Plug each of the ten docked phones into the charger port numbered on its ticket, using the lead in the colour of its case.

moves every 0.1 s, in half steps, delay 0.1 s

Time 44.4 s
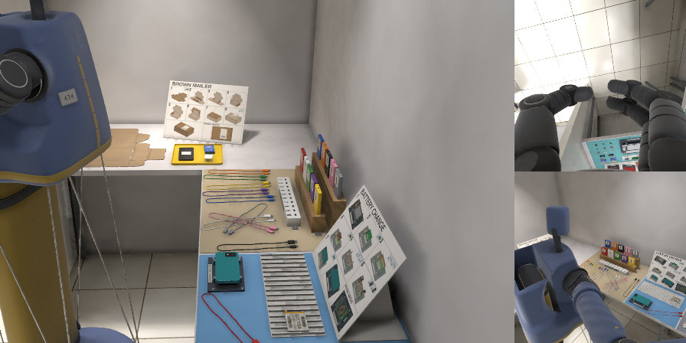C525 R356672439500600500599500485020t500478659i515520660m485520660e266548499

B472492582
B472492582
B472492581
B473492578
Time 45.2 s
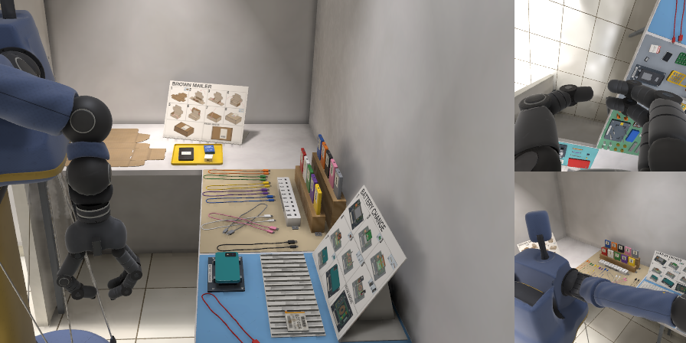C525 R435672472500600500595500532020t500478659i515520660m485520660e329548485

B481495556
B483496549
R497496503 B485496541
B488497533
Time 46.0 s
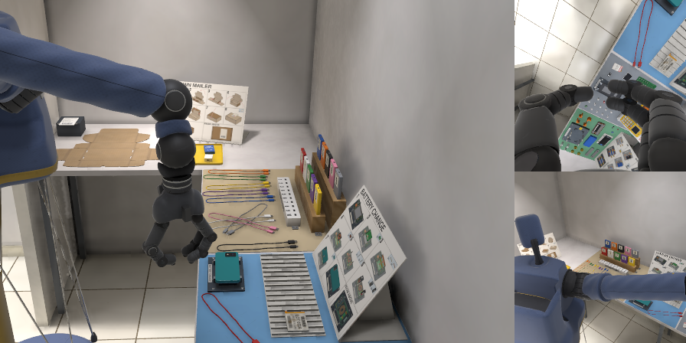C525 R466672501500600500585500553020t500478659i515520660m485520660e363548489

B499503510
B498506519
B496508527
B494510536
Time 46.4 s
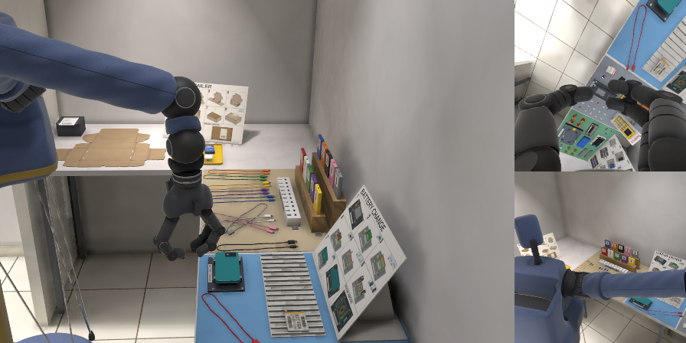C525 R471672510500600500583500556020t500478659i515520660m485520660e367548493

B493512545
B492514552
B491517559
B490518565
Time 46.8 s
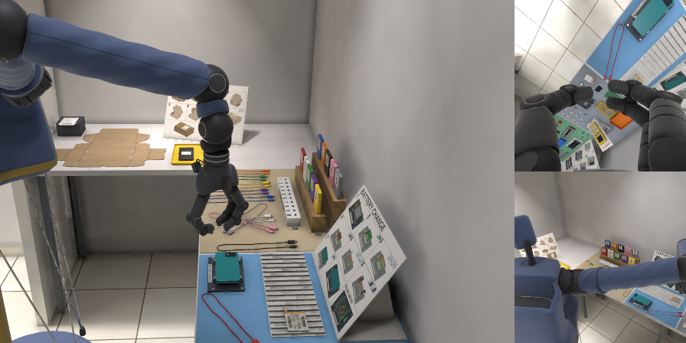C525 R485672540500600500574500568020t500478659i515520660m485520660e383548507

B489519570
B488520574
B487521578
B487522580
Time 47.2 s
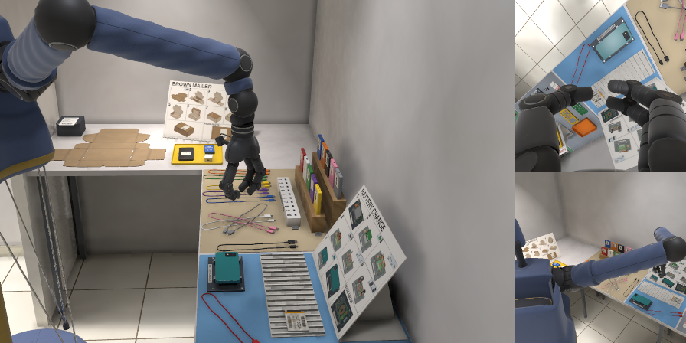C525 R498672589500600500557500582020t500478659i515520660m485520660e405548533

B487523582
B487523582
B487522581
B487521579
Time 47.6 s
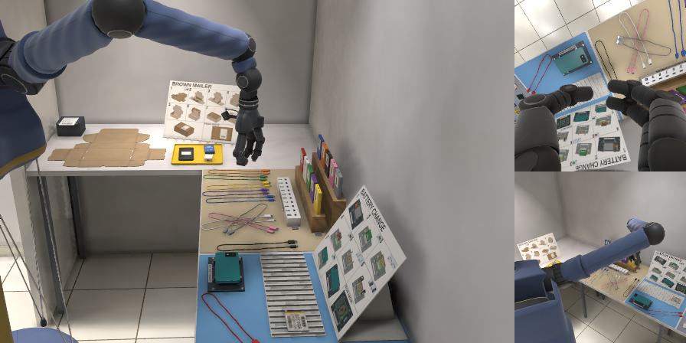C525 R499672647500600499536501593020t500478659i515520660m485520660e423548570

B487521577
B488520573
B489519569
B490517563
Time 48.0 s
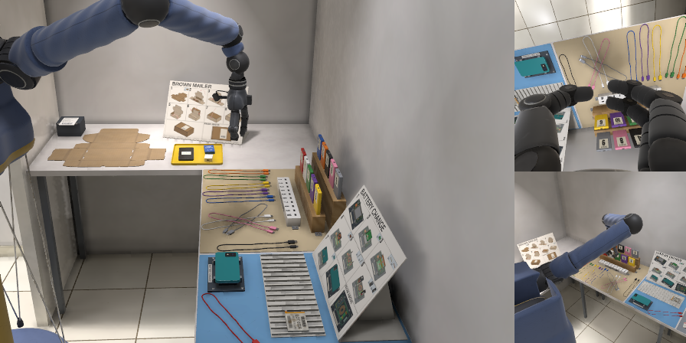C525 R488672698500600500513500599020t500478659i515520660m485520660e431548607

B491516557
B493514550
B494512542
B495509534
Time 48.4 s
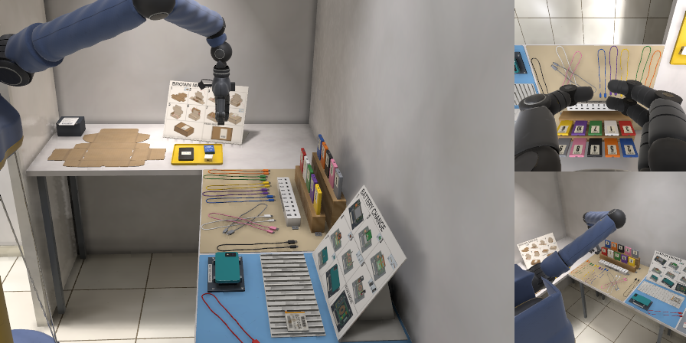C525 R472672734500600499497501600020t500478659i515520660m485520660e431548636

B496507526
B497505517
hold
hold
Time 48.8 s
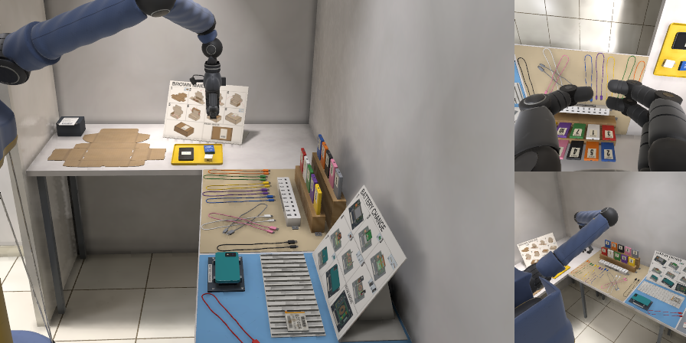C525 R464672748500600500490501599020t500478659i515520660m485520660e430548649

hold
hold
hold
R505512478
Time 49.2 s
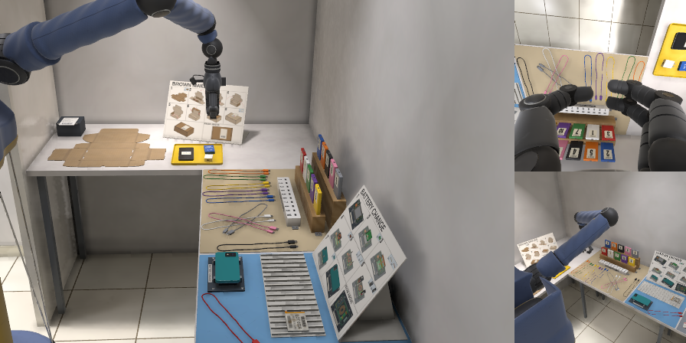C525 R465672747500600500490500599020t500478659i515520660m485520660e430548650

R516532457
R526548438500502500500
R533558424
R537566415
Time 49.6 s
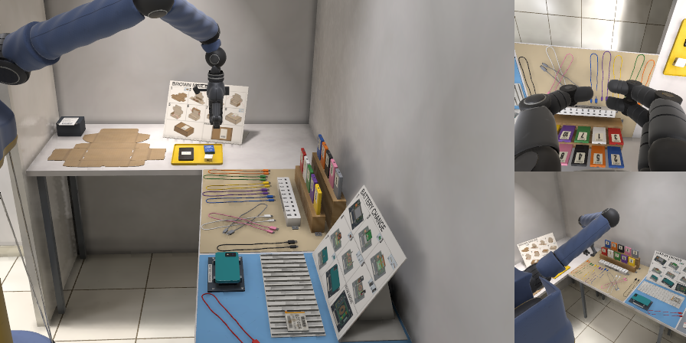C525 R469680737500600499491501600020t500478659i515520660m485520660e429548646

R536568413502502500500
R536570413
R538570412500504498500
R538570412
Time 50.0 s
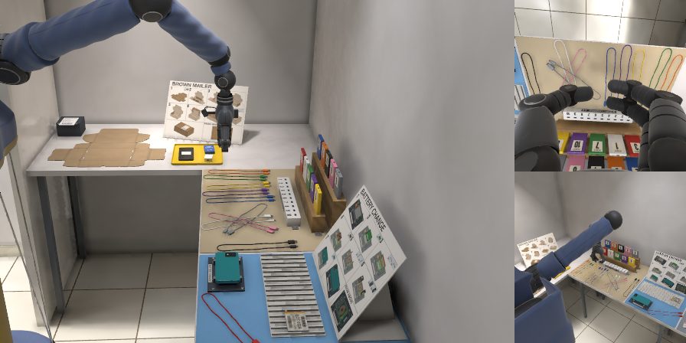C525 R477694721499600500492500600020t500478659i515520660m485520660e428550640

R538568412
R537568415501502498500
R536566419
R529554431500502498500
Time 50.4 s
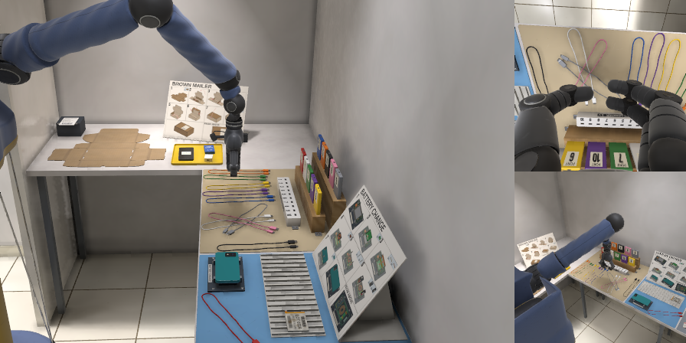C525 R488713700500600500494500600020t500478659i515520660m485520660e429553638

R520540446
R509522471
hold
hold
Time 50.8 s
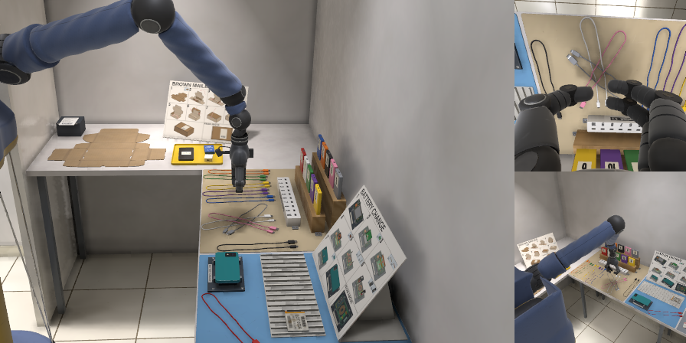C525 R492721691500600500494500600020t500478659i515520660m485520660e430557637

hold
hold
hold
R499496502
R497494503
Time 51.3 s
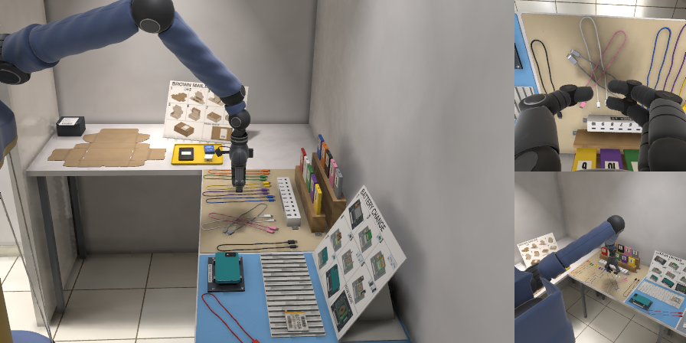C525 R492720691500600500495500600020t500478659i515520660m485520660e430557637

hold
hold
hold
R515518492500502500500
R535540483500506500500
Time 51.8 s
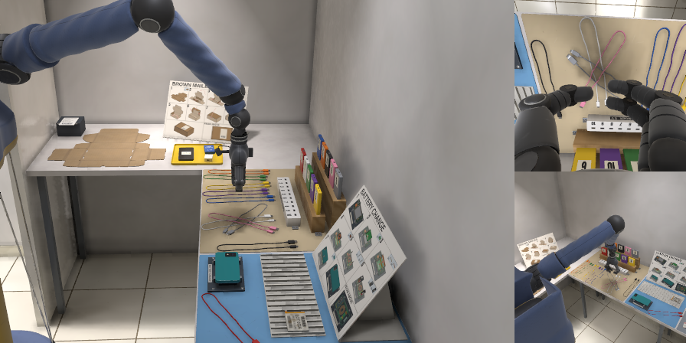C525 R492720691500600500495500600020t500478659i515520660m485520660e430557637

R554560475500514500500
R564572468500520500500
R568576465502522500500
R568572465501520498500e531584536
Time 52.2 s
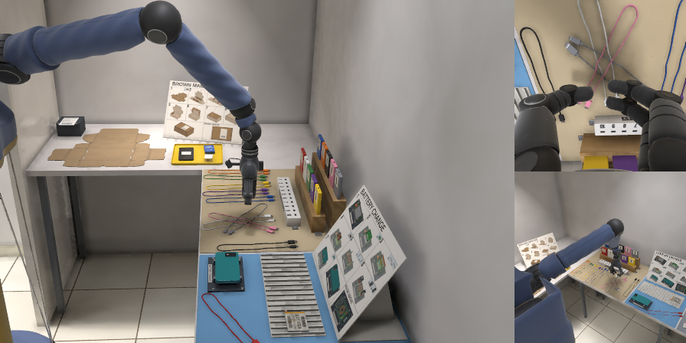C525 R503733686499600500504500600020t500478659i515520660m485520660e435567642

R558560469500514498500
R544546477
R521524487499502496500
hold
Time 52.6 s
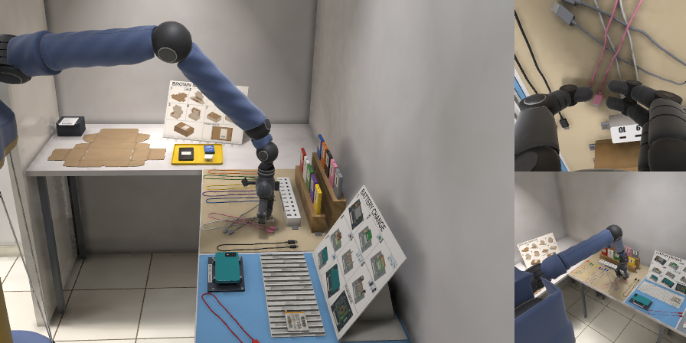C525 R516747680498600500514500599020t500478659i515520660m485520660e440581649

R498496499
hold
R498498499500502498500
R495500495494510491500
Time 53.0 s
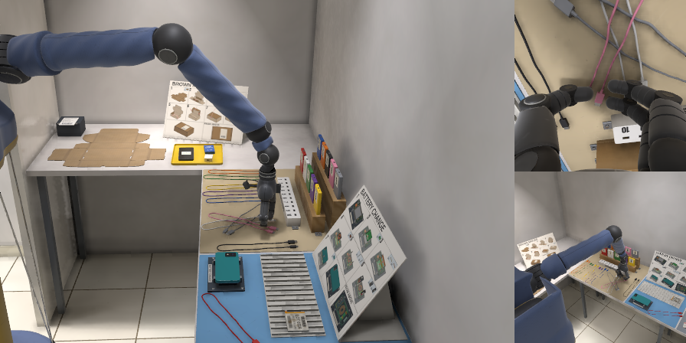C525 R517748679500600500515500599020t500478659i515520660m485520660e440582650

R492500492486518485500
R488498493485520481500
R488496493485520479500
R489498490484522477500
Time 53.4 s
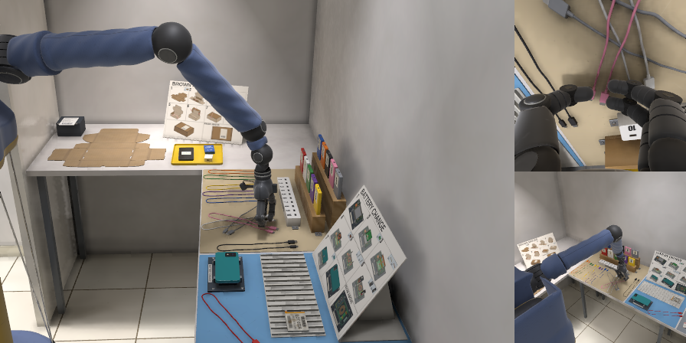C525 R517749678509599492526505597020t500478659i515520660m485520660e440580648

R489500490486522477500
R492502492486520477500
R491502490486520477500
R489502490488520474500
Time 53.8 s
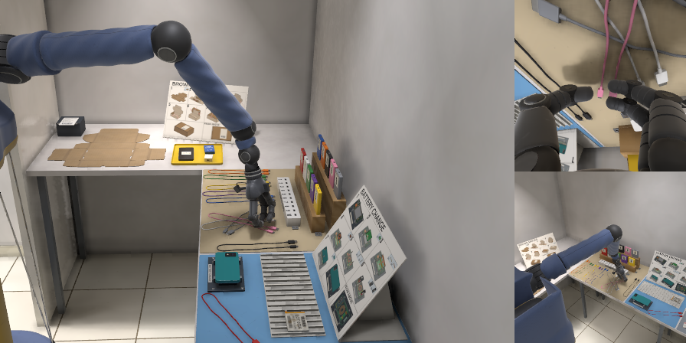C525 R515749675524595480542509590020t500478659i515520660m485520660e440580649

R489502490490520474500
R489506490490518476500
R492510492491514480500
R495514495495508489500
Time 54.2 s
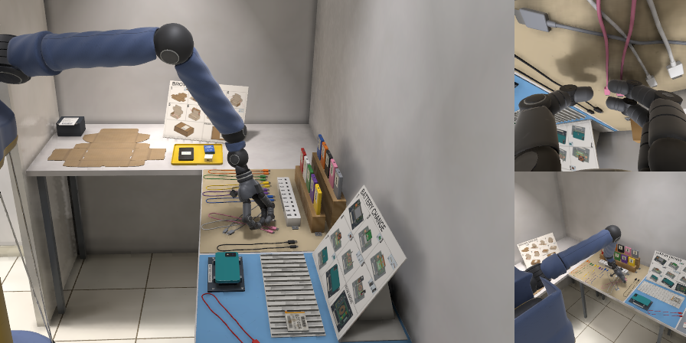C525 R514750673537587469556506582020t500478659i515520660m485520660e441583652

R498516499
R496514499
R496510501
R496504501i500501502
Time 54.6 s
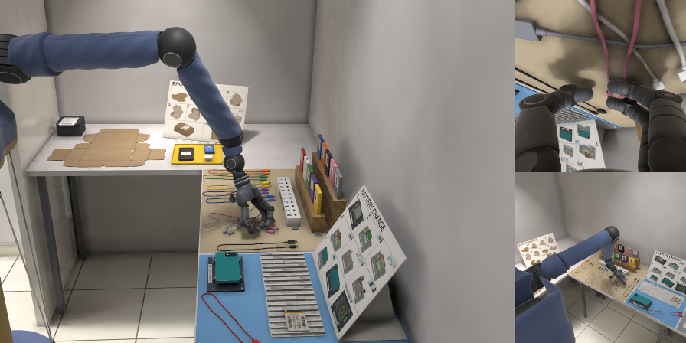C525 R514753672540585466560504580020t500478659i515520659m485520660e442585656

R494500501
Ri500502503
Rt500500499i500502503
hold
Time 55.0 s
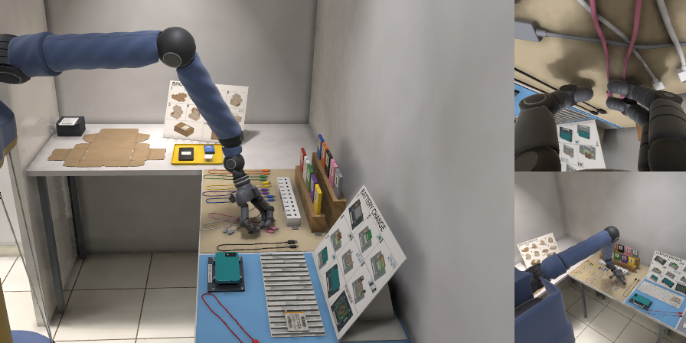C525 R514753672540585466560504580020t500478659i515520658m485520660e442586656

Ri500502504
R498496500500500500500
R498498500i500503504
R497502497498498500500
R497502478
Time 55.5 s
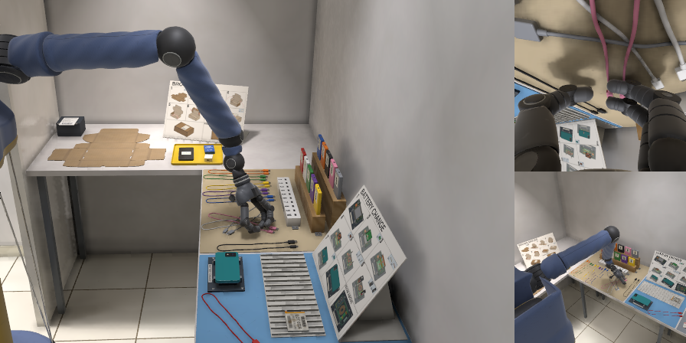C525 R514753672540585466560504580020t500478658i515519660m485520660e442585656

R498502459i500504503
R500502465
hold
R499502494
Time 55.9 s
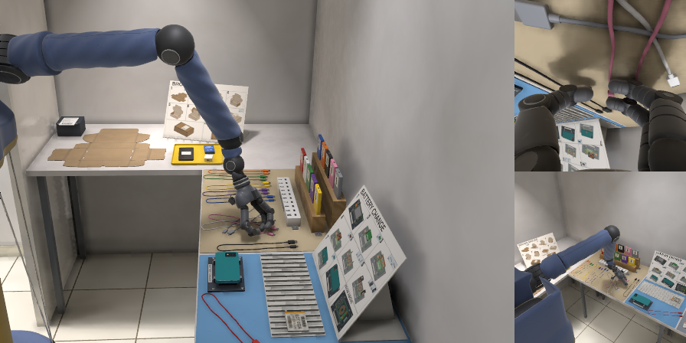C525 R514753667541585466559504581021t500478658i515521660m485520660e442584654

Ri500501502
hold
hold
hold
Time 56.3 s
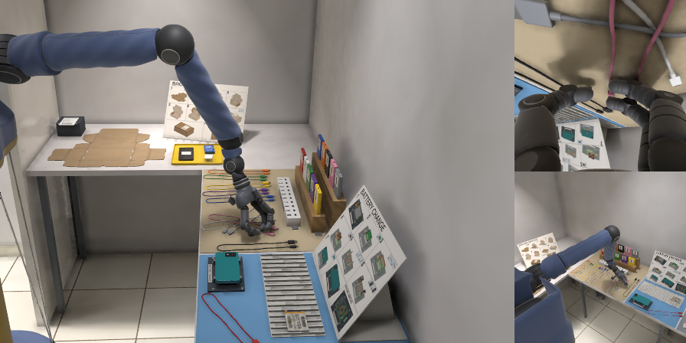C525 R514753667541585466559504581021t500478658i515521660m485520660e442583654

hold
R501474498503498505500
R508450500508492517500i500501502
R519454502510470533500i500499500
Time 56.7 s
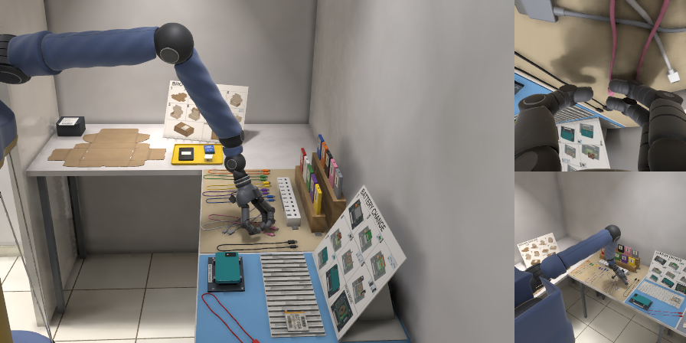C525 R515749667538587468558504581021t500478658i515522662m485520660e441582652

R526472506511448547500i500498498
R529486507509428547500
R525492510506412542500e509508529
R518496508502404533500e510512535
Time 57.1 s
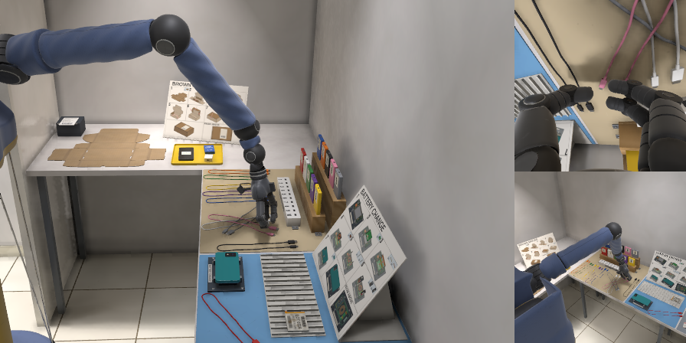C525 R520745669519597485516512598020t500478658i515521660m485520660e439576649

R516498506502398524500
R514498505501396520500
R511496503500396516500
R510498506501396512500
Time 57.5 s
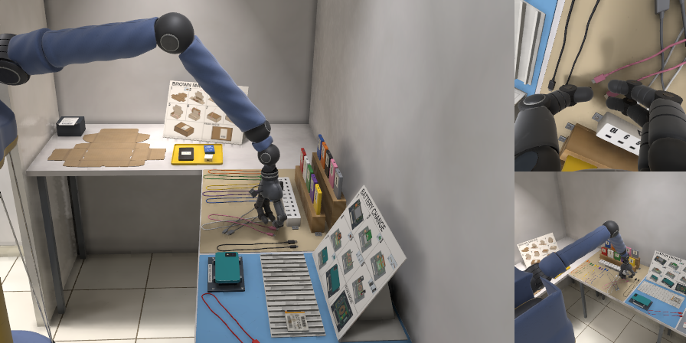C525 R523745670508599493449510586020t500478658i515521660m485520660e441575657

R510500506502396510500
R509500504502396508500
R509500502501394506500
R509500504503394503500
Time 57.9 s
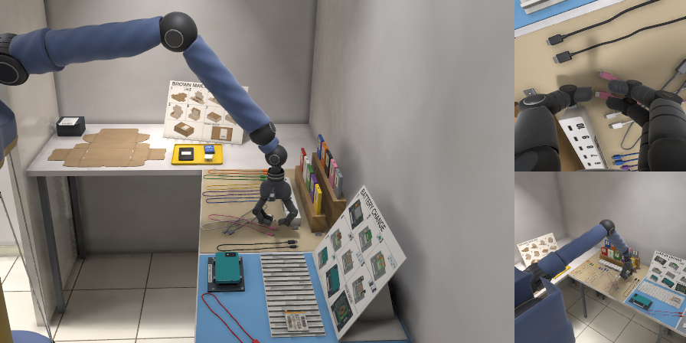C525 R526746672502600498401502514020t500478658i515521660m485520660e442576666

R509498504502396501500
R507500504502394501500
R507500504502394501500
R514500507502404500500e508538523
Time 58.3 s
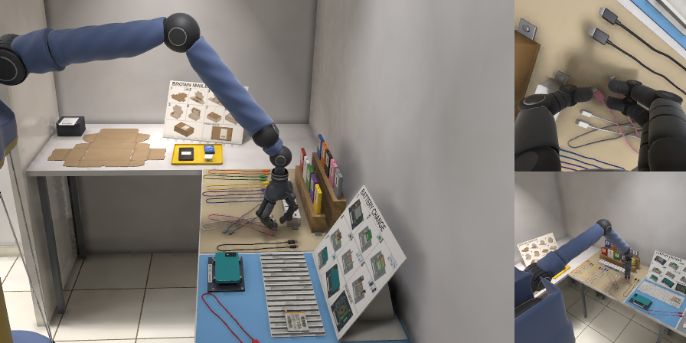C525 R528747673500600500416500446020t500478658i515521660m485520660e443578675

R520500507500422500500
R519502510500448500500
R509500502500478500500
R500496500501496498500
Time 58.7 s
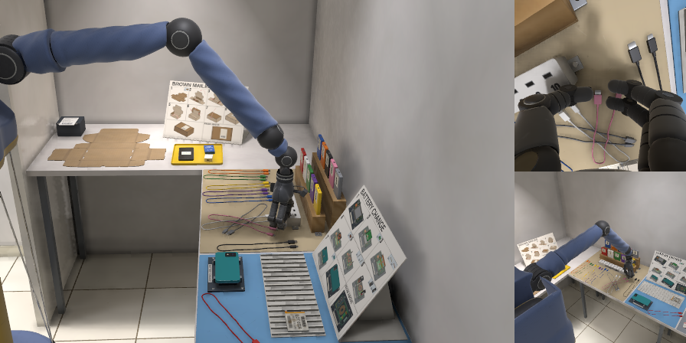C525 R532748675499600500462500407020t500478658i515521660m485520660e444582679

R496496499501500498500
hold
R487500507t500501500
R469506518
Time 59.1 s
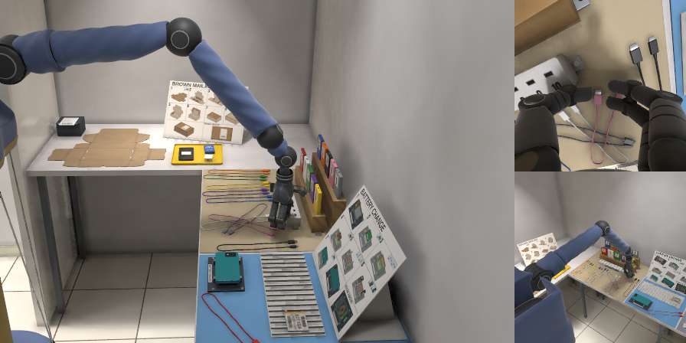C525 R532748675500600501463500407020t500478658i515521660m485520660e444582679

R464514521500498498500
R473524515
R484528510
R493524504
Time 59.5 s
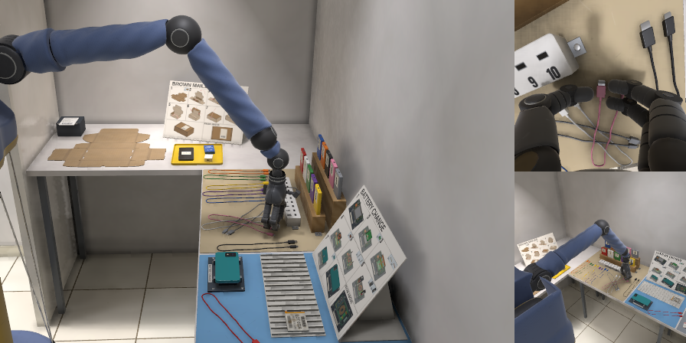C525 R526752678500600500464501407020t500479658i515521660m485520660e444581680

R498518499
R498514499
R498508499
R496504499i500500501
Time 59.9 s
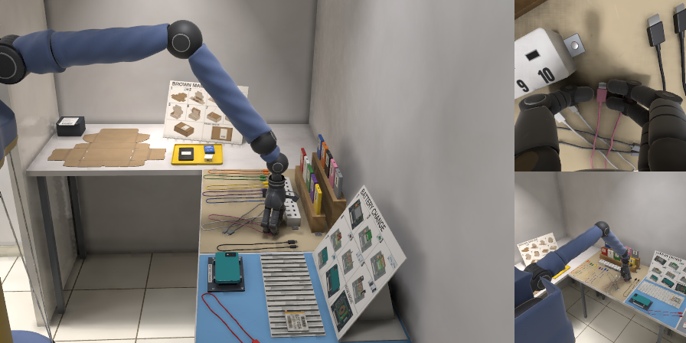C525 R526755679500600500464500407019t500479658i515520659m485520660e444584680

R496502499
Rm500500501
Ri500501502
hold
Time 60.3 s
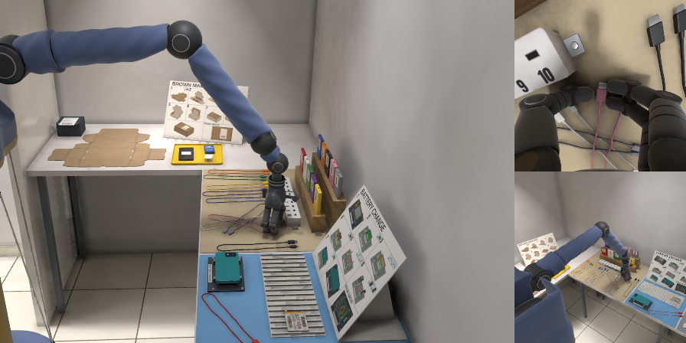C525 R526756679500600500464500407019t500479658i515519659m485520660e444585680

hold
Rt500503500i500498501m500497500
R496502499t500505500i500495500m500495500
R496500501m500495500
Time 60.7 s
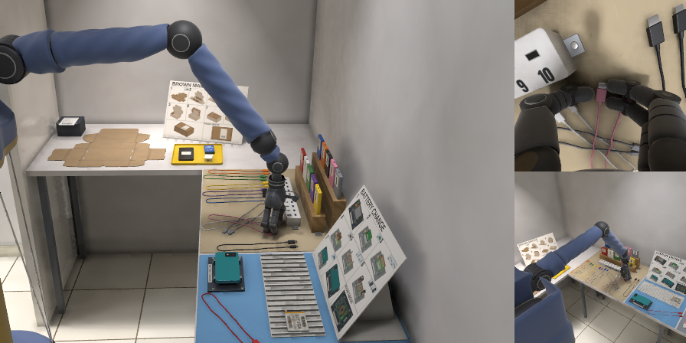C525 R526755678500600500464500407016t500480658i515518660m485519660e444585680

Rt500504500i500495500m500495500
R496500501t500499500i500499500m500499500
Rt500500499i500498499m500499499
R496498501t500503498i500497498m500497498
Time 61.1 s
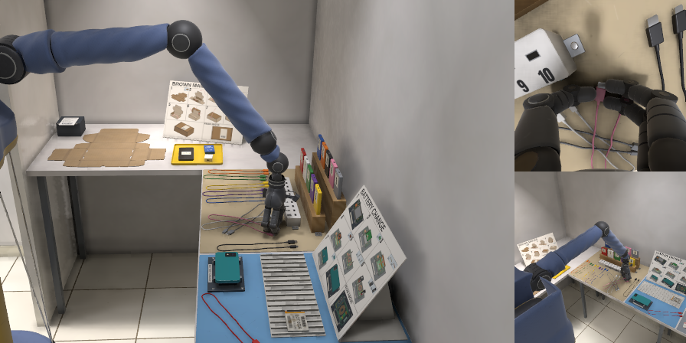C525 R526755678500600500464500407012t500482659i515516661m485516661e444584680

Rt500505497i500496498m500496498
hold
R496498499t500502499i500498500m500498499
hold
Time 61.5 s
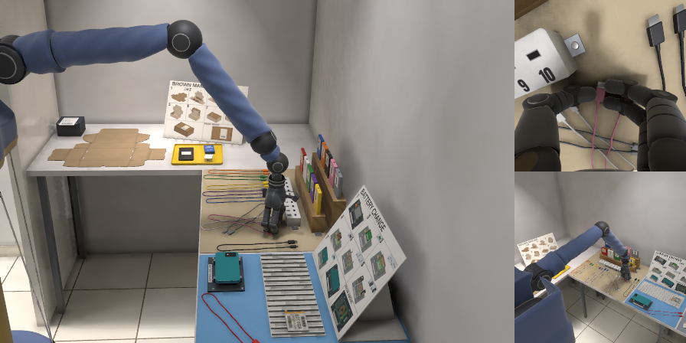C525 R526755679500600500464500407010t500483658i515515659m485515660e444584680

Ri500499500
hold
R498496499
R496484501
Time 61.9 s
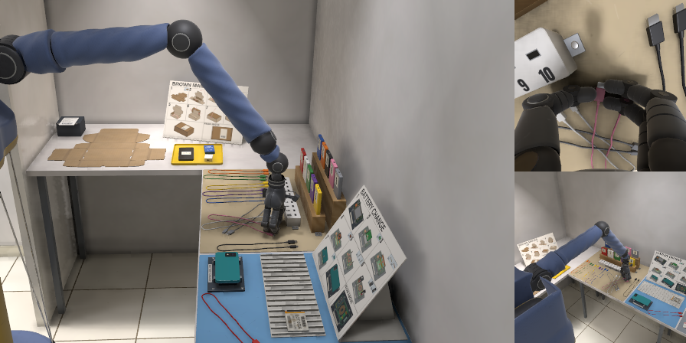C525 R526755679500600500464500407010t500483658i515515659m485515660e444584680

R494470501
R492454502t500503499i500498500m500497499
R489440505498498500500
R482426511497498503500
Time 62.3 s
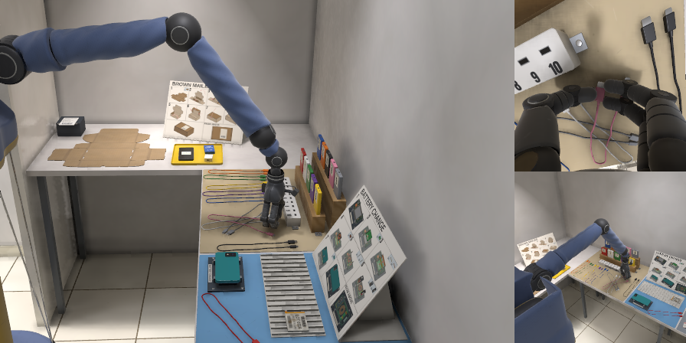C525 R525749679501600500464500407009t500483658i515514660m485515660e443578680

R473416517497496503500t500504498i500498499m500496499
R463416525495494505500i500497498m500496498
R454420532494492508500t500505497m500495498
R447424536492492508500t500506497
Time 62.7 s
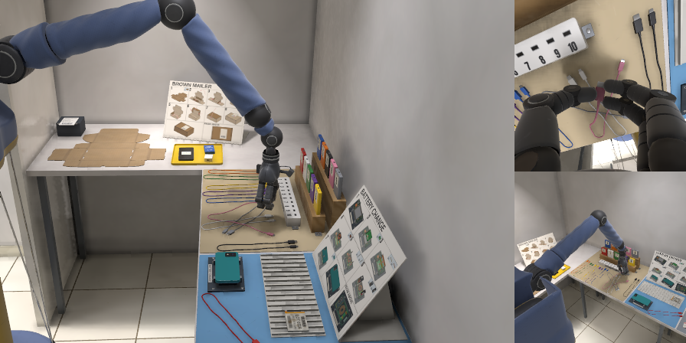C525 R518731683499600497467497406009t500483658i515514660m485515660e439562682

R443428538492492508500t500507496i500496498m500494497
R438432540494494510500i500495498m500493497
R436436540495498512500t500507496
R434440541493500514500
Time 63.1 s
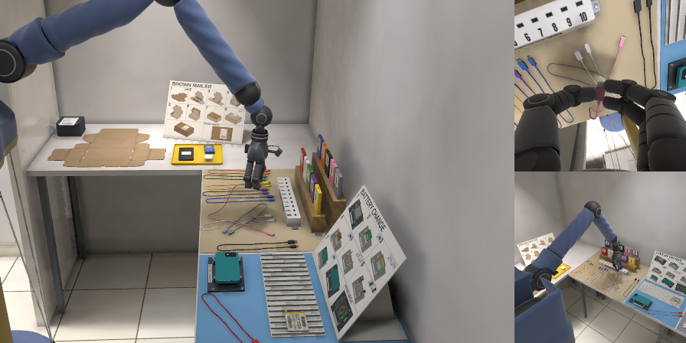C525 R505717691494599491472490404008t500483658i515514659m485515660e433546688

R432444541494500518500
R432446541495500522500
R430448544494500524500
R430448542494502526500
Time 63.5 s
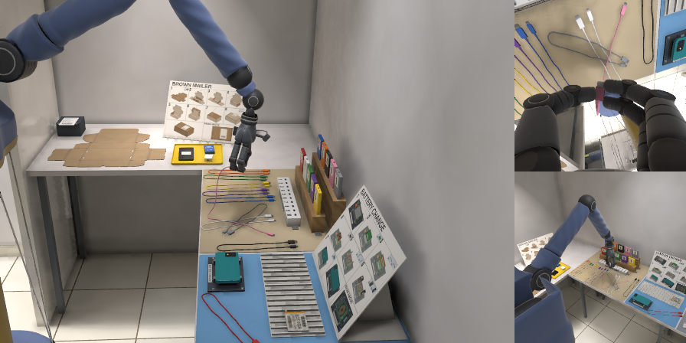C525 R491705701482597487474482405008t500483658i515513660m485515660e427535694

R432448543496502528500
R436442540496502526500
R437436538497502523500
R443428536501502520500
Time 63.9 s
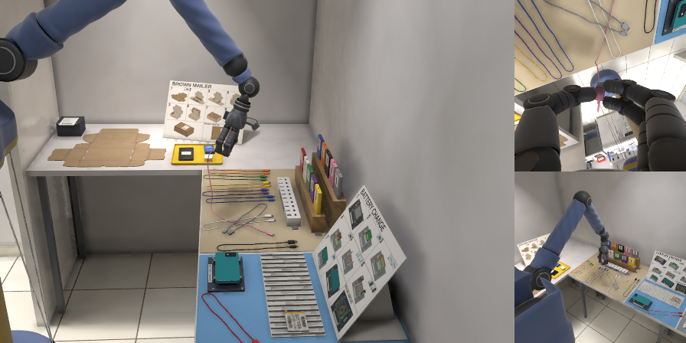C525 R476693709465592483477474406008t500483658i515513660m485515660e422529699

R451424537505502519500
R459420533510504516500
R463422527513504513500i500497499
R472430521515504511500
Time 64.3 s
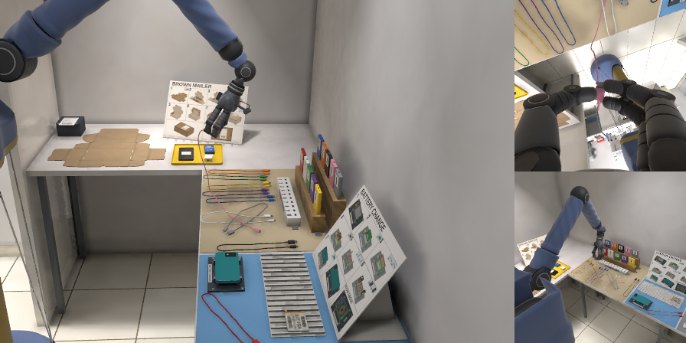C525 R466677717455588488478476406008t500483659i515513659m485515660e416519697

R479444515513504509500
R488466509508502506500
hold
Rt500505497i500499500m500495497
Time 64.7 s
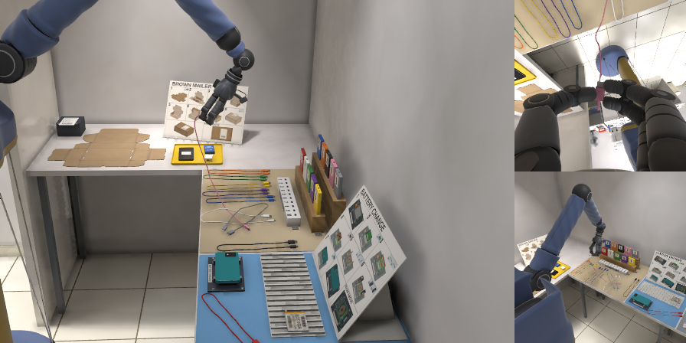C525 R462668721451587495477482404008t500483658i515513660m485515660e412514688

hold
R495496497
hold
hold
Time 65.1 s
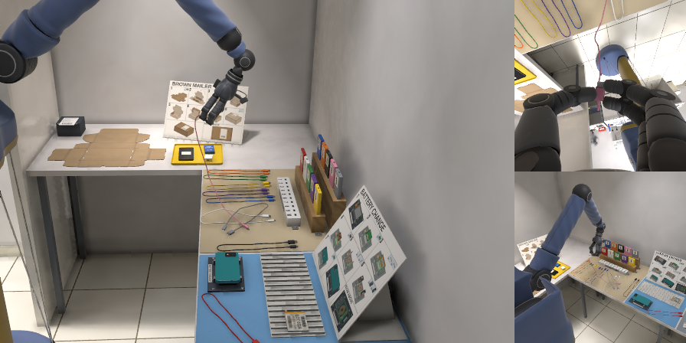C525 R462668721450587495477482404008t500483658i515513660m485515660e412514688

R499478496490518502500
R501460496480536503500
R501452496476542502500t500506496m500494497
R501450494474542502500t500507496i500498499
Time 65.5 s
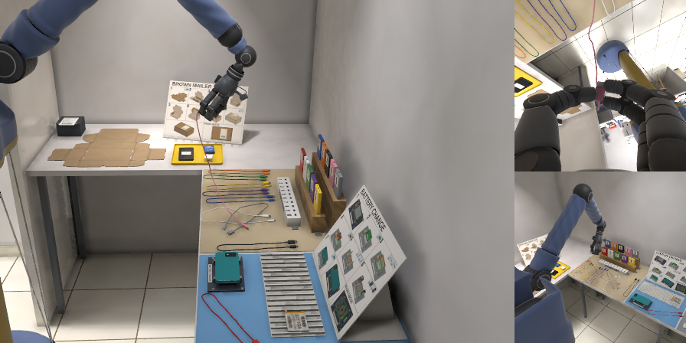C525 R462663720449586496461472412008t500483658i515513660m485515660e412513685

R502450491473542500500i500497499m500493497
R504448491473542500500t500508496
R507444488475544500500
R511442485475544500500
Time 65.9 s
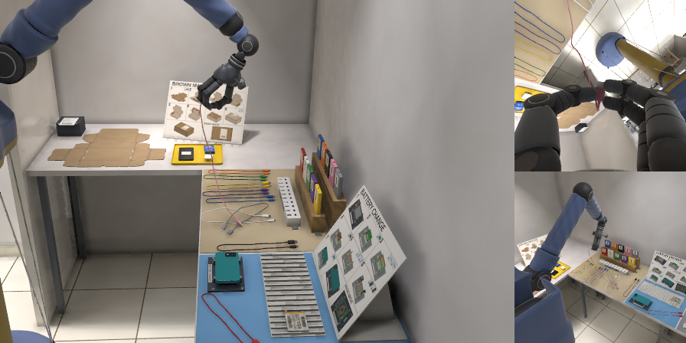C525 R463652719447585496436457436008t500484659i515514660m485515660e409510682

R512442481478542501500
R514442480480542501500
R517442477484540502500
R521442476484538502500
